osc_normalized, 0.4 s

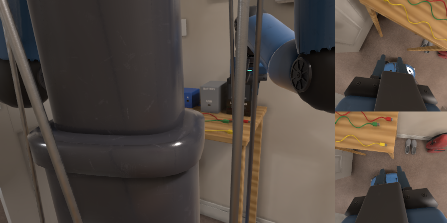R 378 -164 180, 41 0 -91, 0 -100 0, 33. L 379 225 179, 41 0 -91, 0 -100 0, 33. Base. Camera -338 -112 369, 92 24 -31, 24 -97 -6

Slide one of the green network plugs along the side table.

[0.004, -0.006, -0.001, 0.003, -0.003, 0.000, 0.29, -0.002, -0.001, -0.001, 0.000, 0.000, 0.000, 0.29, 0.067, 0.067, -0.022]
